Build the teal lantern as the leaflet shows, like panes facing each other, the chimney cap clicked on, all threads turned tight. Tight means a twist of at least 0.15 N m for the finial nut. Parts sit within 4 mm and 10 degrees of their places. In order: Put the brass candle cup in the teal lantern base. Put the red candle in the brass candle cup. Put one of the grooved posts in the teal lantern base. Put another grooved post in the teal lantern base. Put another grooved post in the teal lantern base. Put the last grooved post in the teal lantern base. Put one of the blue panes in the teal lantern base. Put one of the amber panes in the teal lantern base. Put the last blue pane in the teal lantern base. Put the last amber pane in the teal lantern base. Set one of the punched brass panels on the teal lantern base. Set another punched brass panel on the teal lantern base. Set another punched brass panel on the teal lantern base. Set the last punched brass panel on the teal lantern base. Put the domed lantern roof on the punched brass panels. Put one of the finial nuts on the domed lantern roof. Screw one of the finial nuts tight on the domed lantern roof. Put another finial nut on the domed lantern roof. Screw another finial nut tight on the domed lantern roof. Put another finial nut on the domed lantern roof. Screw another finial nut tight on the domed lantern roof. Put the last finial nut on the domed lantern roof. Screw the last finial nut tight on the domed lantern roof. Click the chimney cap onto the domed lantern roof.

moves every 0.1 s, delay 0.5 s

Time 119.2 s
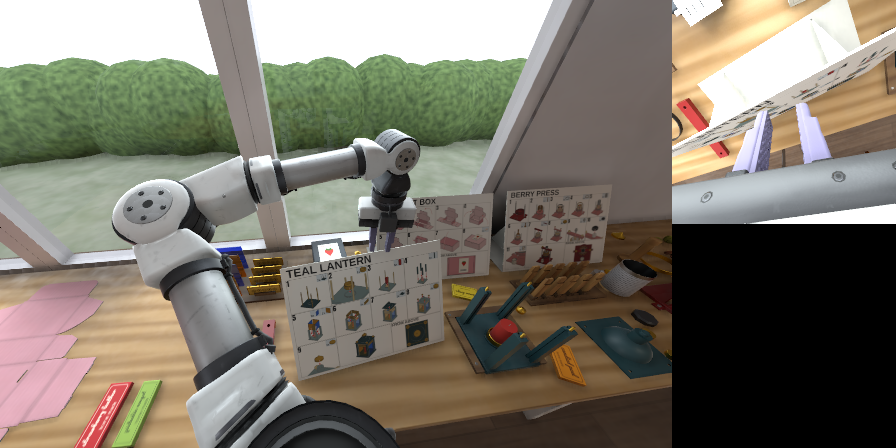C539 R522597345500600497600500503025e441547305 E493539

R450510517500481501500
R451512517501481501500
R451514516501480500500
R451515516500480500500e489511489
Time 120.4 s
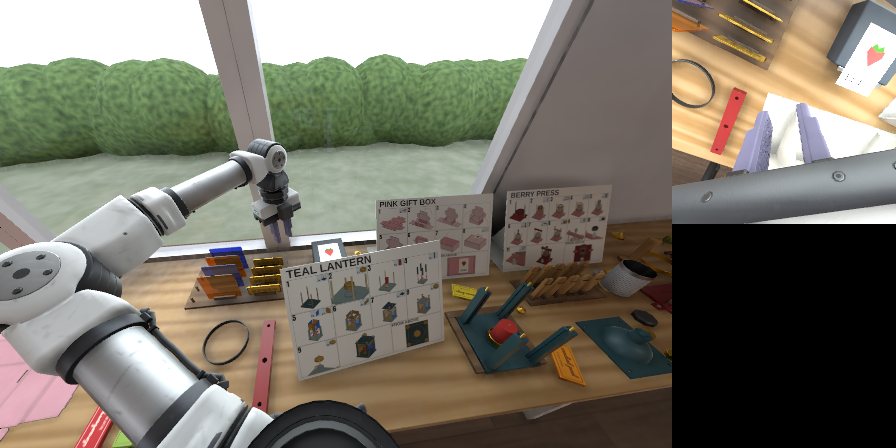C539 R460609365501600497564502577025e423555284 E493539

R452516516501481501500
R451516516501481501500
R452515517501481501500
R453515516501481501500
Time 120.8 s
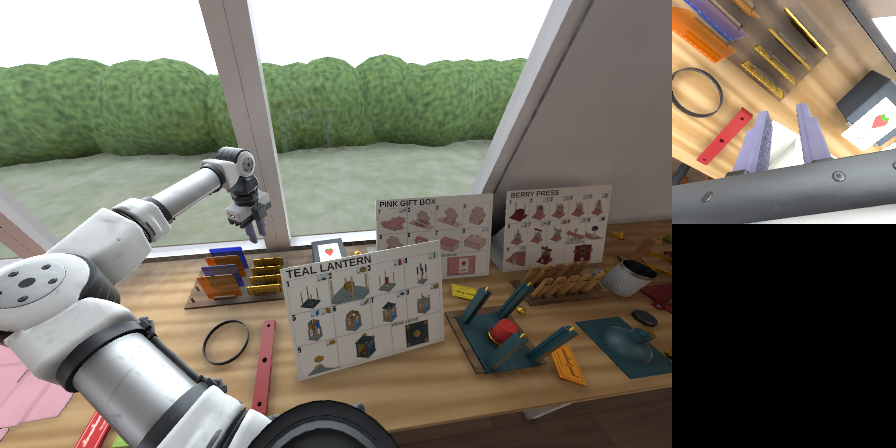C539 R442614371502600498543501590025e422558284 E493539

R456514515500482501500
R467515511500487500500
R481515508501492500500
R492510504
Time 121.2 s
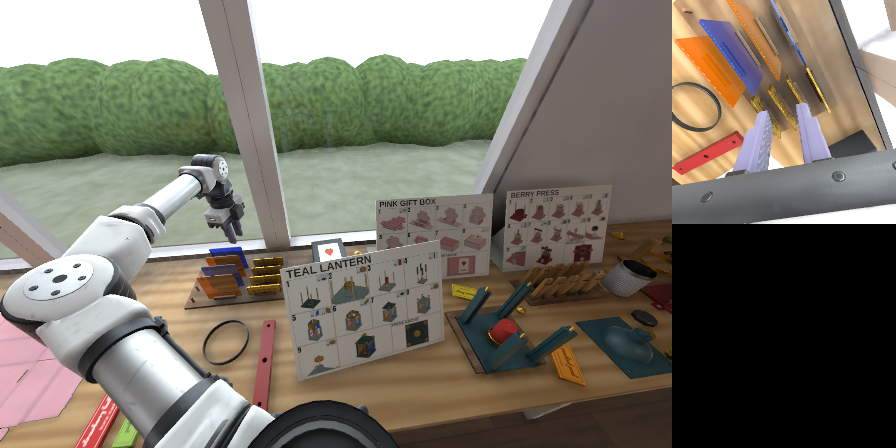C539 R419622379501600499513501599025e424564290 E493539

R497503501500499501500
hold
hold
R506508502500500500496
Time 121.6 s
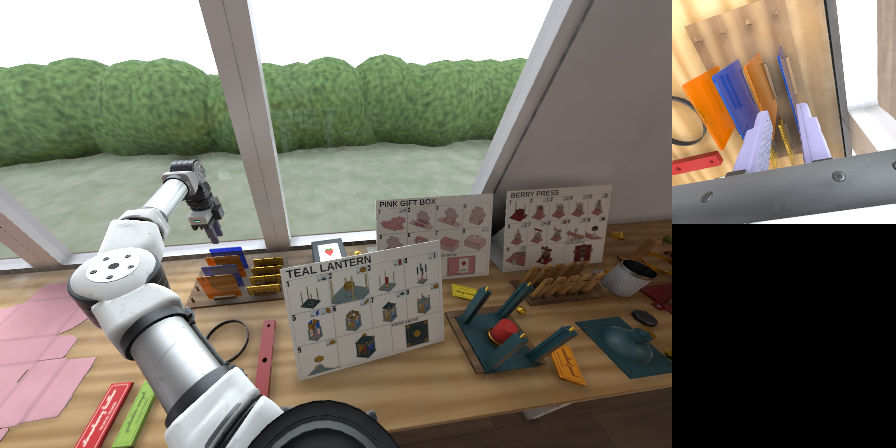C539 R403628384502600499490502600025e428570298 E493539

R511516502
R512522502
R509523501
R504523501
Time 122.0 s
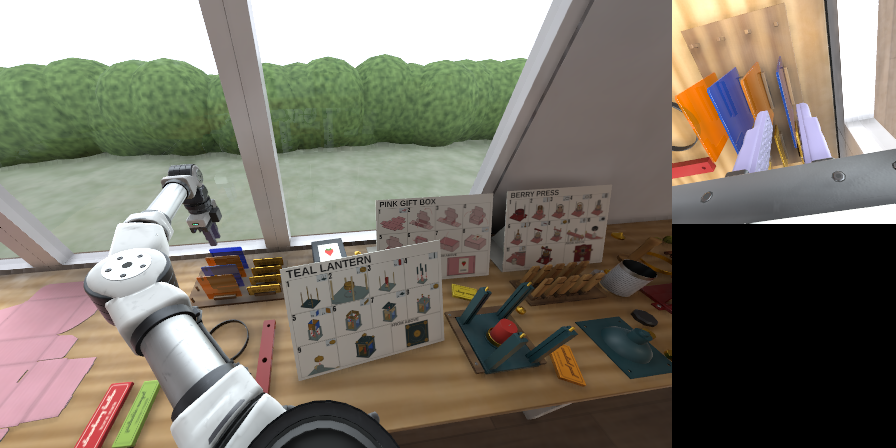C539 R402630384501600499488501599025e429570299 E493539

R501520500
R500512500
hold
hold
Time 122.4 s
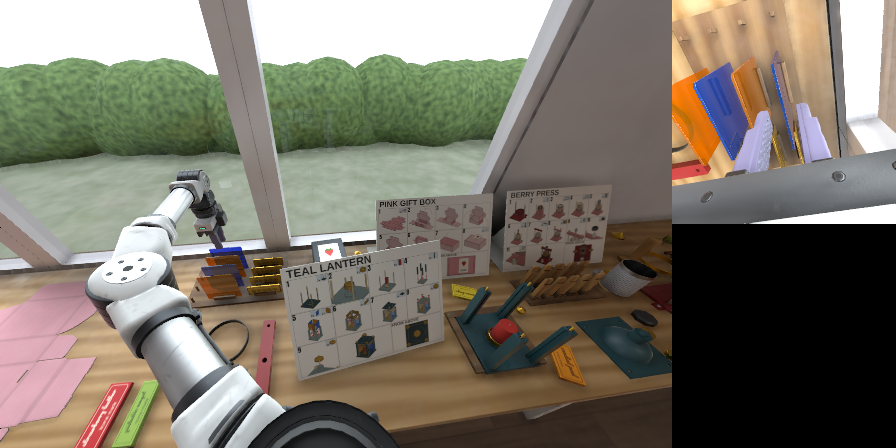C539 R406637385501600499488501599021e428574298 E493539

R500500500501500500478
hold
hold
hold
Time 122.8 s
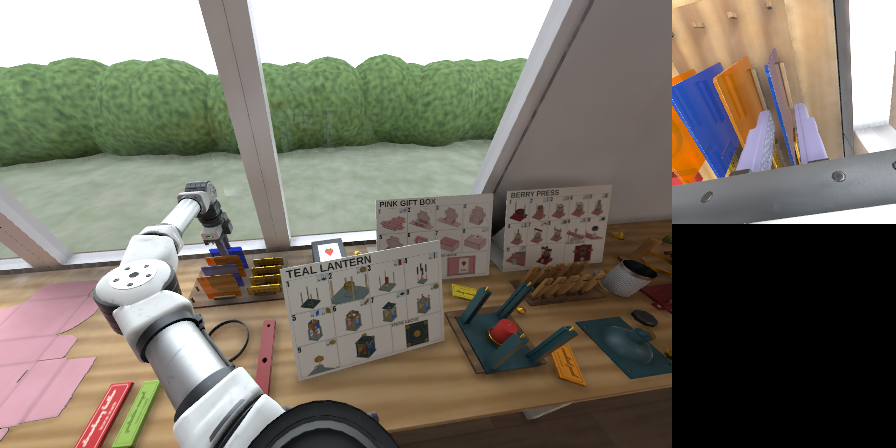C539 R406643385501600499488501599021e428576299 E493539

hold
hold
hold
hold
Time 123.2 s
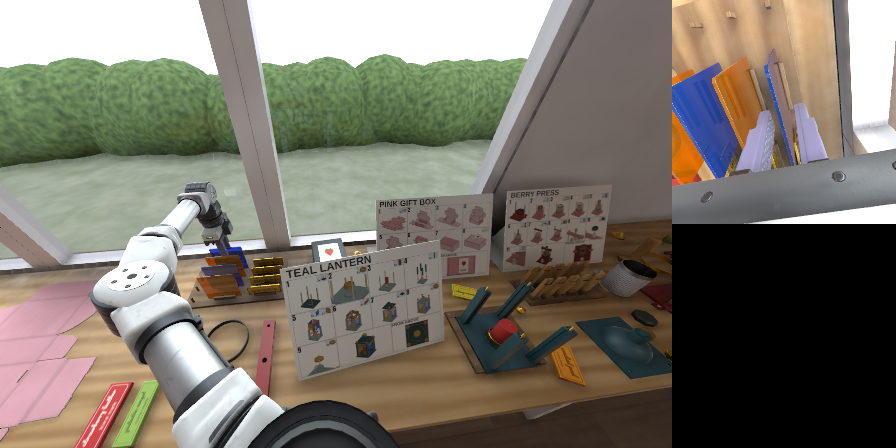C539 R406643385501600500488500599019e427576298 E493539

R500488500
R501474500
R500457500
R501448499
R506444498
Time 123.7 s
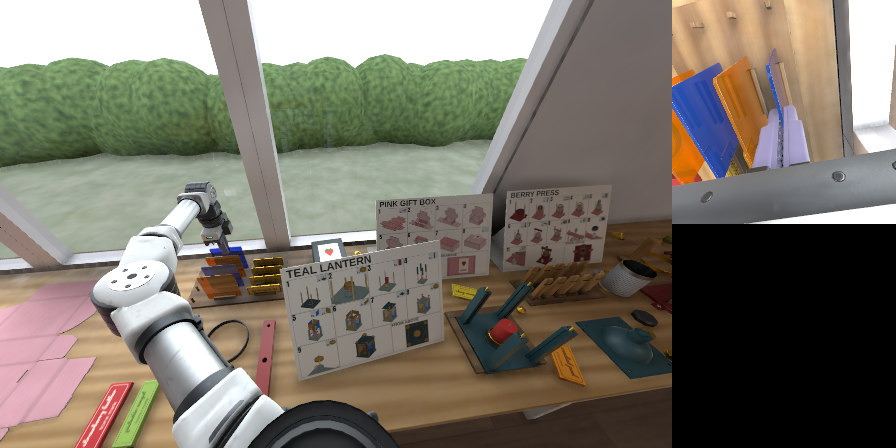C539 R406643385501600499488501599002e427576298 E493539

R513445497499501500500
R524450494499505500500
R535457491500508500500
R543467487500510500500
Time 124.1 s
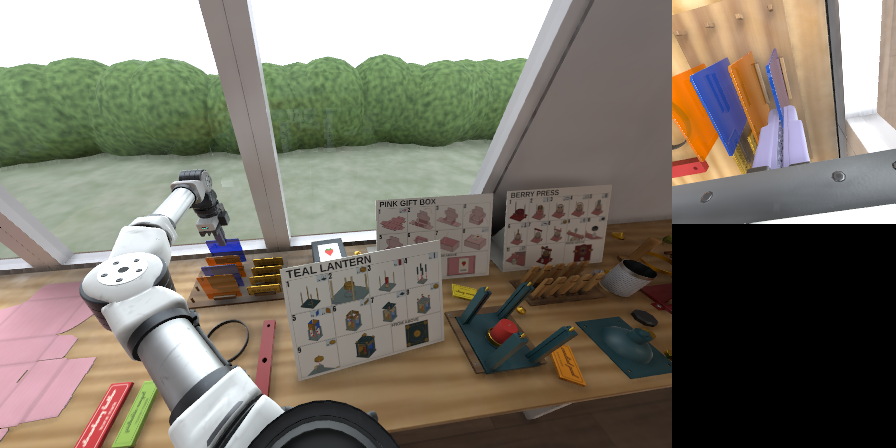C539 R406631385501600500488500599002e427571298 E493539

R549474486500511500500
R552478486500511499500
R554480486499511499500e499489491
R553480485499511500500
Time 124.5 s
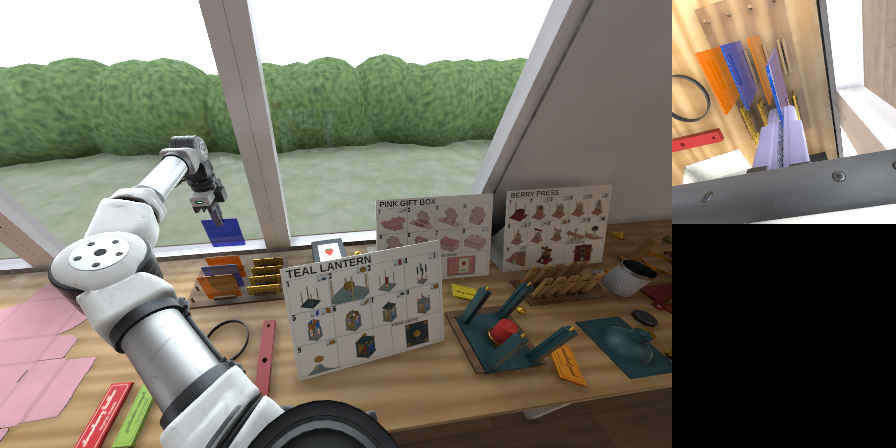C539 R416607383500600499494501600002e428557294 E493539

R554481485500511500500
R554481485500511499500
R554480486499511499500
R554480486499511499500
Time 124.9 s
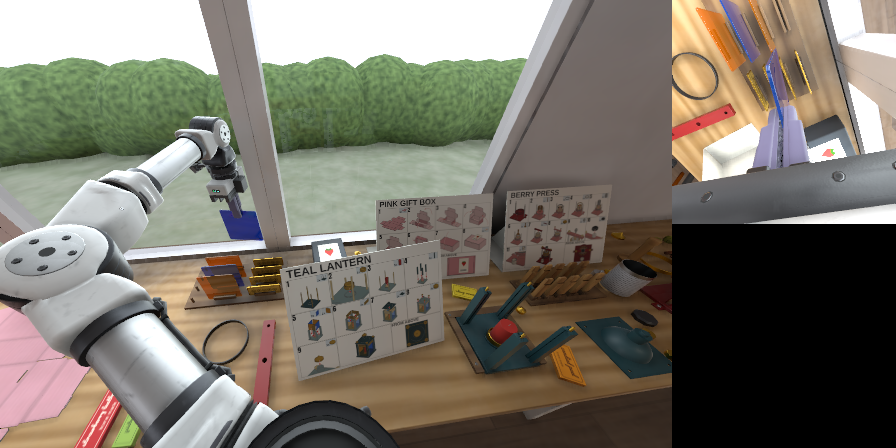C539 R436597377500600500510500600002e427550288 E493539

R554481486500511499500
R553481485500511499500
R553480485500511500500e512496513
R554481485500511500500e512503519
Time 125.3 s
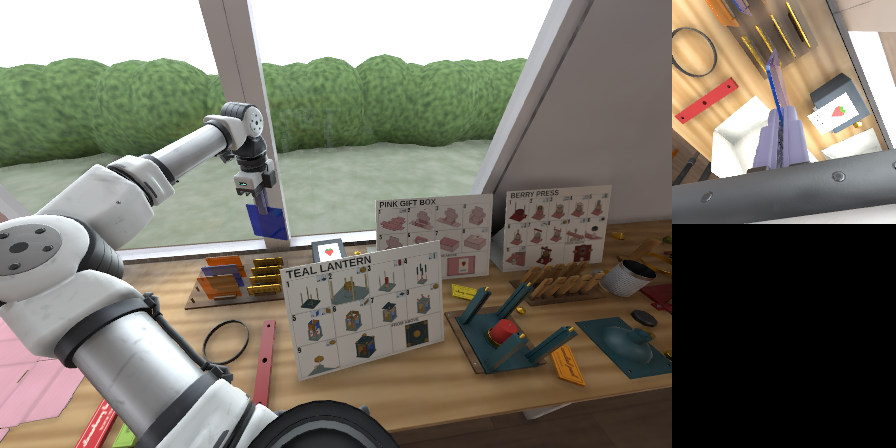C539 R458589371500600499525501597002e429544287 E493539

R554483485500511500500e515500520
R554486485499511499500
R555489485499511499500
R556493485500511500500
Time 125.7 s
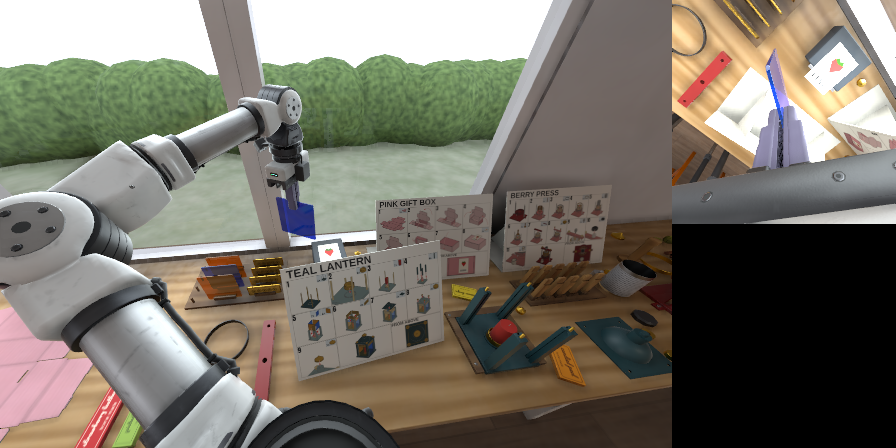C539 R481581365500600499540501592002e434540291 E493539

R557496484500511500500e524500524
R557498484500511500500e526509529
R556500485500511499500e529506528
R556501485500511500500e533498523
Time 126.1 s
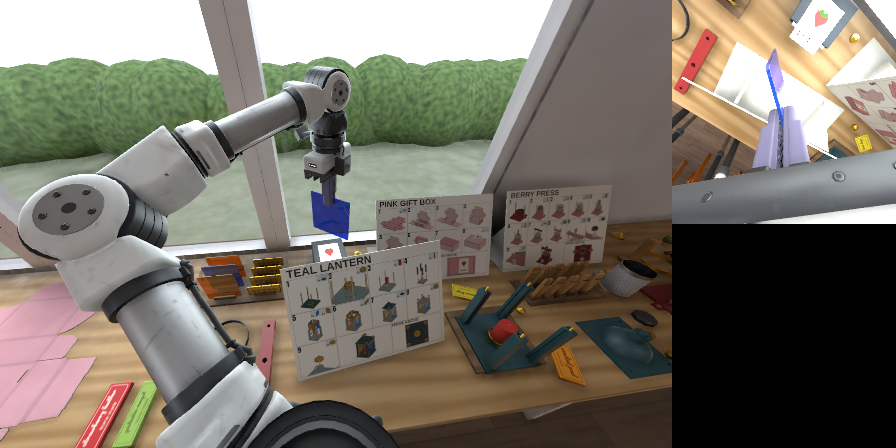C539 R500575360500600499553501585002e439539297 E493539

R556500484500511500500
R556499484500511500500
R556499484500511499500
R556500484500511499500e544506521
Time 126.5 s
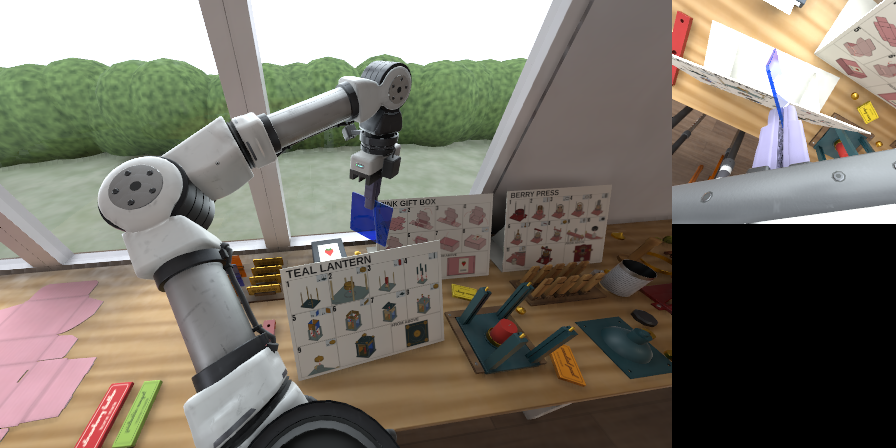C539 R524573353500600499566501575002e449538306 E493539

R556501484500511499500e547513523
R556503485500511500500e549510519
R556505485500511500500e549504512
R555508484500511500500
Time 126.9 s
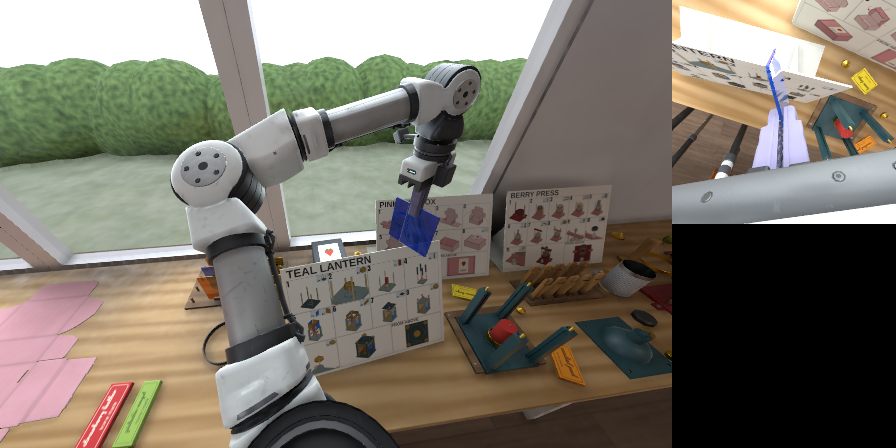C539 R547574347499600499577501564002e464537315 E493539

R554511485501511499500
R554514485501511499500
R553517485500510500500
R553519485500510500500
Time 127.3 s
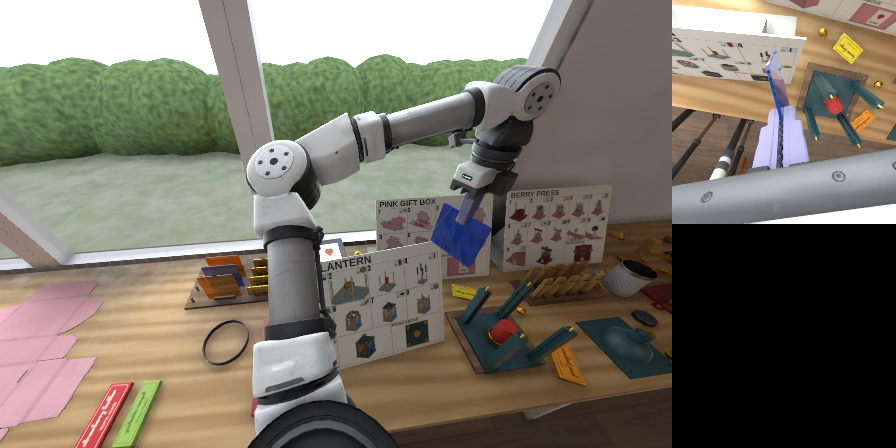C539 R571575341499600499586501551002e484540324 E493539

R553520486500511499500
R552520486500511499500
R551520486500511500500
R548523487501510500500
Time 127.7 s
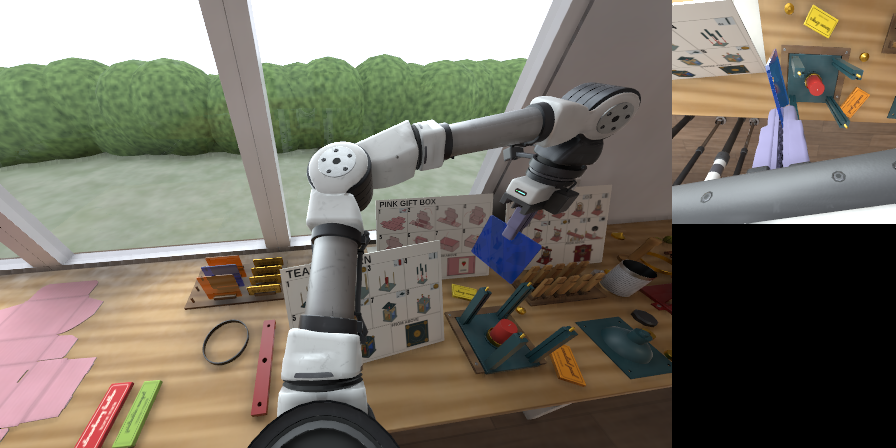C539 R596581334499600499594502535002e510542326 E493539

R542526489501509499500
R527527494500506499500
R511524498
R502514501
